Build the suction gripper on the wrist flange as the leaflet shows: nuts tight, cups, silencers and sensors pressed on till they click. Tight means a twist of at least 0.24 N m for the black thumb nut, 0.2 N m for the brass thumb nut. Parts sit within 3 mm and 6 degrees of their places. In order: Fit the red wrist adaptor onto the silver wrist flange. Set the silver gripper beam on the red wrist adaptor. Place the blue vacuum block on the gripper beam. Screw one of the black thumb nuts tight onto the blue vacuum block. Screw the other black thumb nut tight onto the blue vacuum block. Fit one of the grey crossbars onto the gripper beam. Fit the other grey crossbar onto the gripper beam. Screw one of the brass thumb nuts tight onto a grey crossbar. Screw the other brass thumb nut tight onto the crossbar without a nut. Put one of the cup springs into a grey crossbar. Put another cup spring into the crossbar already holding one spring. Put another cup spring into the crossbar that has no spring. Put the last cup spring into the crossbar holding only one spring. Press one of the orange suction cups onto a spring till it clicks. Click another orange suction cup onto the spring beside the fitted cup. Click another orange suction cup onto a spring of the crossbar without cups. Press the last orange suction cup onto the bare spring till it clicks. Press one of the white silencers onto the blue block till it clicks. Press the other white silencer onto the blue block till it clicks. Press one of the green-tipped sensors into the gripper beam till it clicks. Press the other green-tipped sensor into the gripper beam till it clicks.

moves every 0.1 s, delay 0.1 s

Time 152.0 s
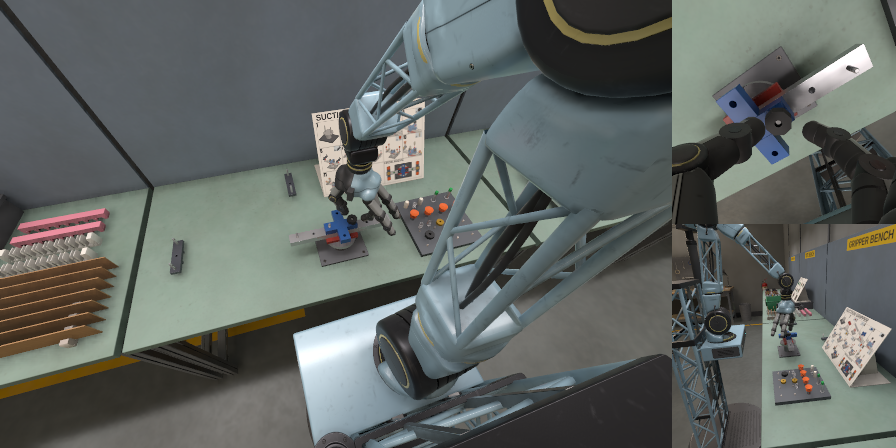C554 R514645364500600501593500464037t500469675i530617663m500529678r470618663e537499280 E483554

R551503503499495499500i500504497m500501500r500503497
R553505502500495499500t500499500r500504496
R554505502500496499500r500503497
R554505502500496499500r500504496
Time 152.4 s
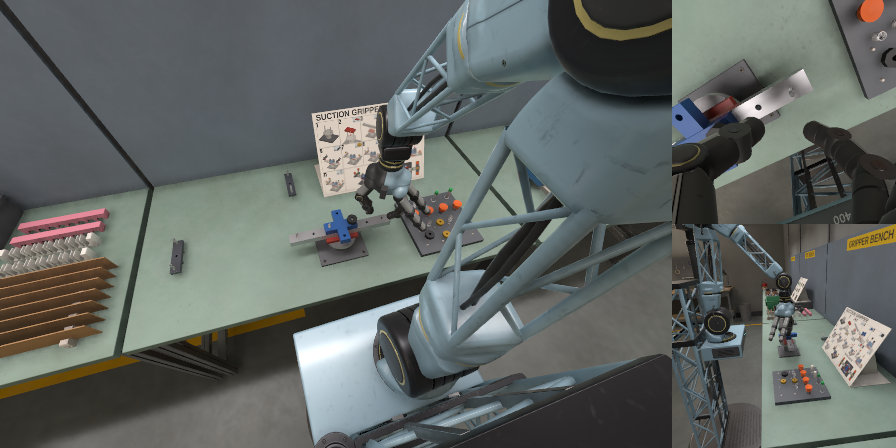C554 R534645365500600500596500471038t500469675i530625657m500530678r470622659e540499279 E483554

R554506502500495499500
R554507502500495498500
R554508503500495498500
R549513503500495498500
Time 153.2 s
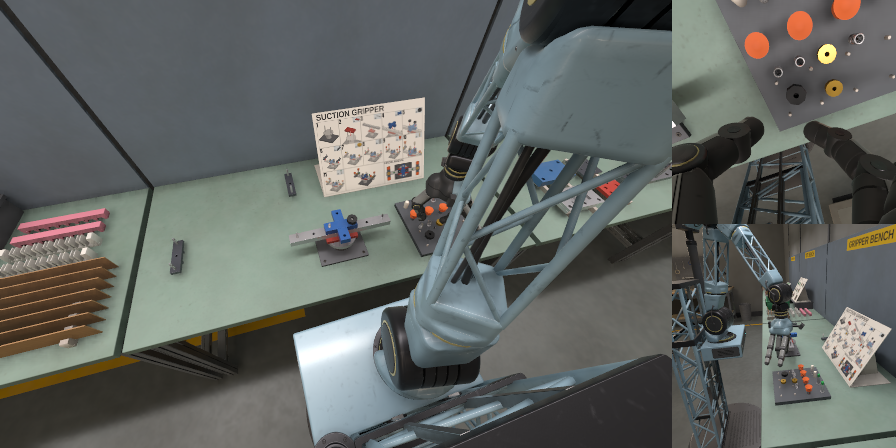C554 R575656366500600500599500483039t500468675i530624657m500530678r470622660e542501295 E483554

R505534500
R501522500
R500510500
hold
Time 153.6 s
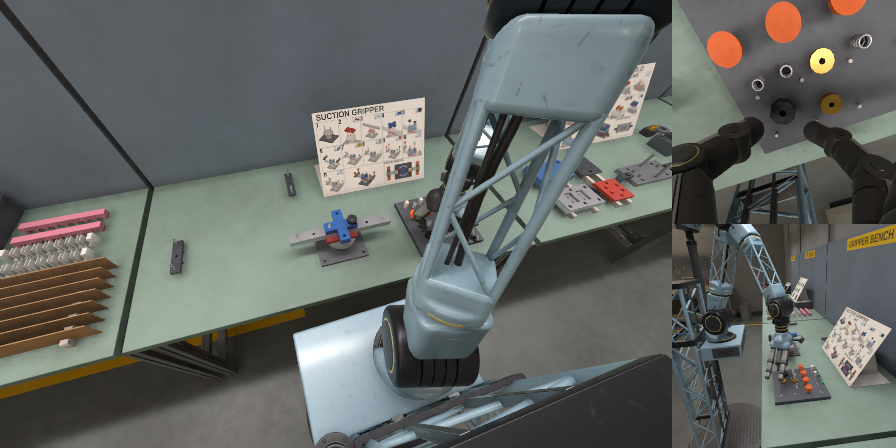C554 R578669366502600499599498484039t500468675i530624657m500530678r470622660e543505310 E483554

hold
R500501500r500503497
R500509501m500499500
R500517503500499500500t500503500i500499501m500495499r500502498
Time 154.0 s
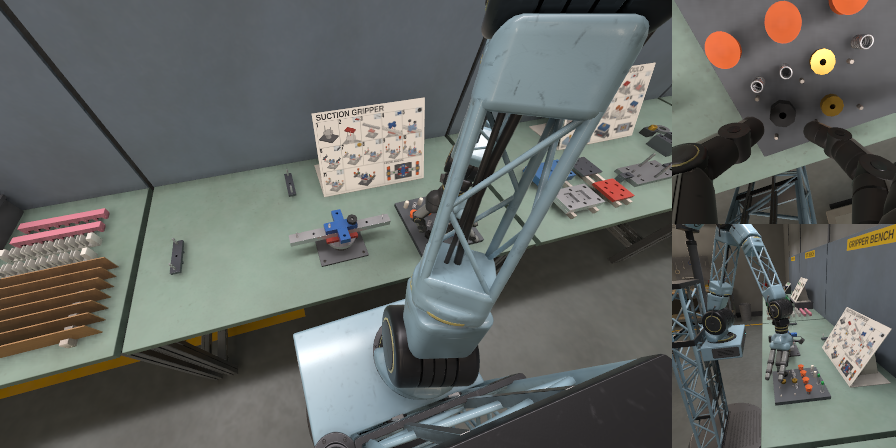C554 R578670367502600500599498484039t500468675i530624657m500530678r470622660e543505311 E483554

R500519503t500500501i500500499m500499500r500504497
R500514501t500504500m500497500
R500507499t500504501m500497501
Rt500505500m500496500
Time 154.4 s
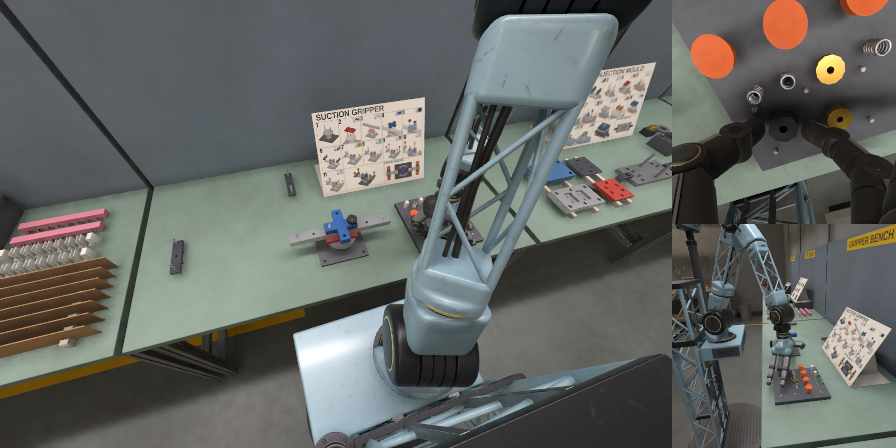C554 R578676367502600500599498485035t500469676i530621660m500528678r470623658e544508318 E483554

Rt500505500m500496500
Rt500506500m500495500
Rt500501500m500499500
R500498500t500504498i500504497m500492497r500497502
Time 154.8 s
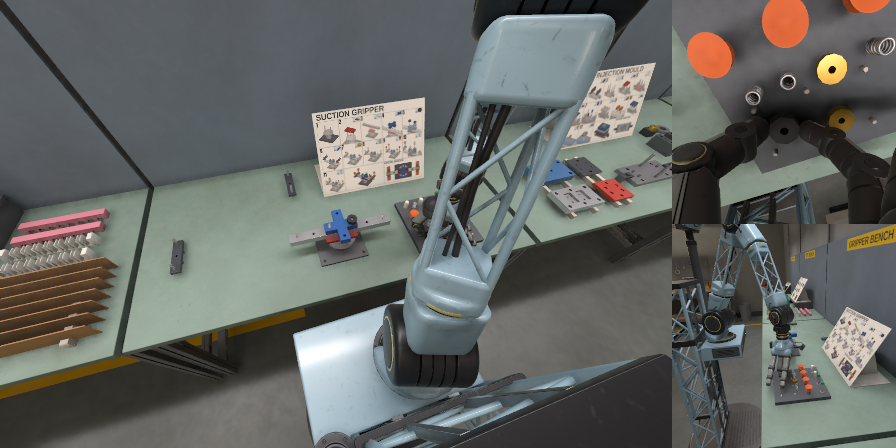C554 R578677367502600500599498485027t500474676i530619662m500524678r470625657e544508319 E483554

R499486500t500509497i500499500m500486495r500493506
R497471500t500511496i500495504m500482494r500493506
R490459498t500511496i500492506m500484494r500492506
R482457498500498500500t500512496i500492506m500483494r500492506
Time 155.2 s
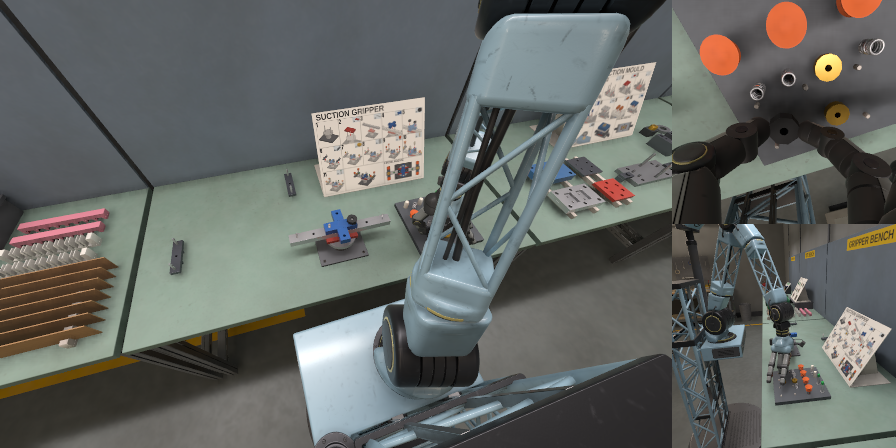C554 R578671367502600500599498484025t500475676i530618662m500523678r470619662e543506312 E483554

R474463498500490500500i500492506r500492506
R467472497499482500500i500492505r500492505
R459481496499476500500i500493504r500492505
R453486496499474501500r500492505
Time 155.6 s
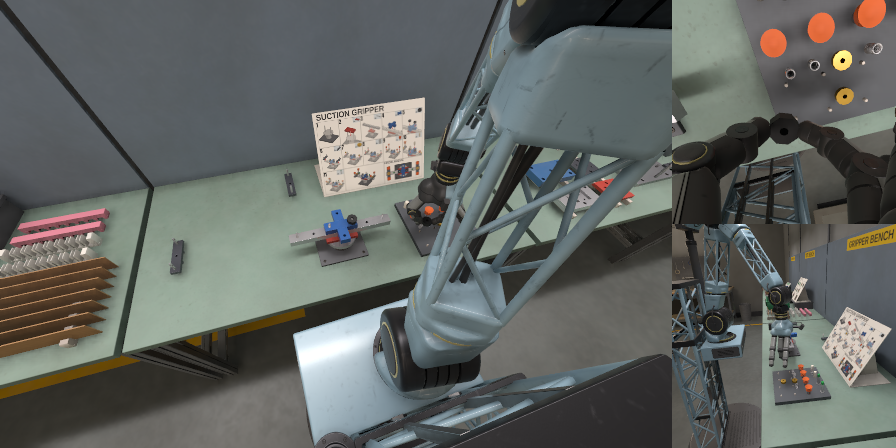C554 R568656366502600501600498498024t500475676i530609670m500523677r470610669e541500293 E483554

R449488495500474501500i500495503r500492505
R449488495500475501500i500494503r500493504
R448488495500475501500
R448489496499476501500
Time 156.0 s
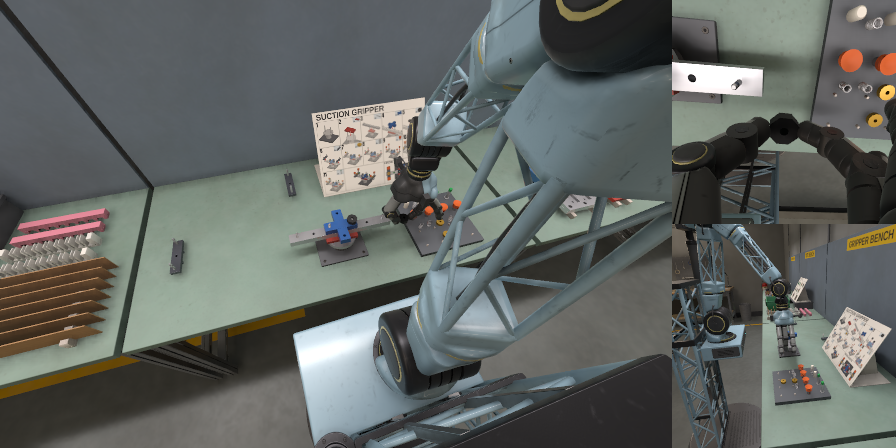C554 R548650364502600502594497534024t500475676i530601674m500523677r470600674e540499282 E483554

R448489495499476501500i500497501
R448489495500476501500
R449488495500476501500i500497501r500499500
R449489496499476501500
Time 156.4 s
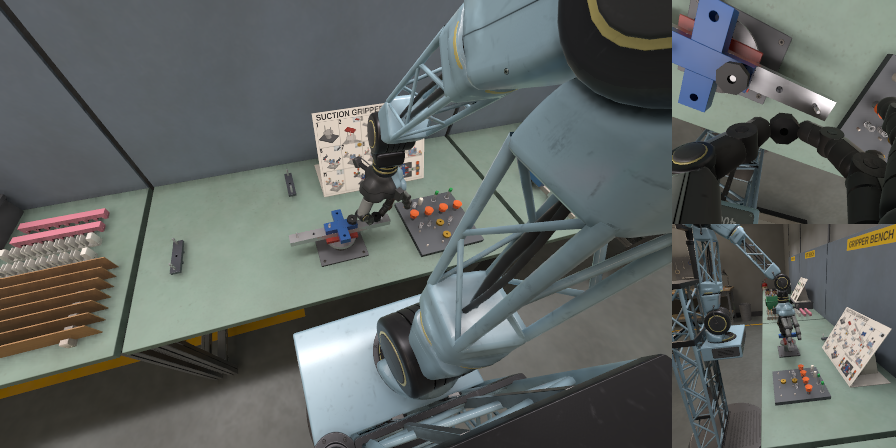C554 R526645362502600502576497564024t500475676i530597675m500523677r470598675e540499276 E483554

R448489496499476501500
R449490495499477501500r500497501
R457495496500479501500
R468502498500483501500
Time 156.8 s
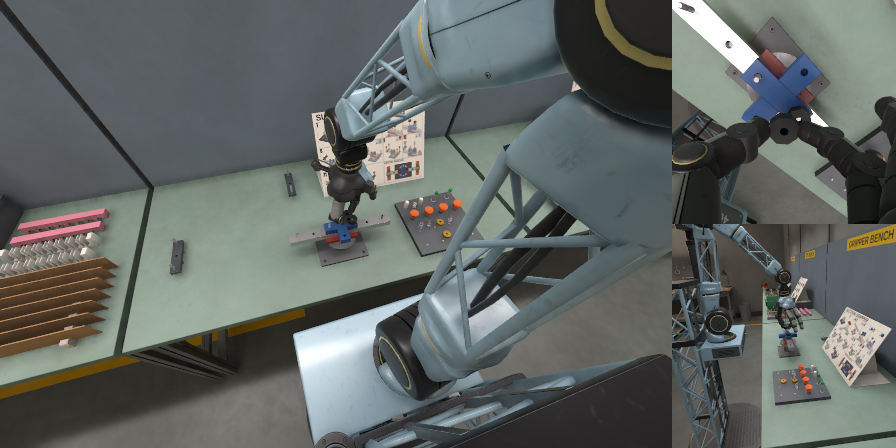C554 R505641360502600502550497587024t500475676i530595676m500523677r470596676e538499276 E483554

R480512499499490501500
R489518500
R495514500
hold
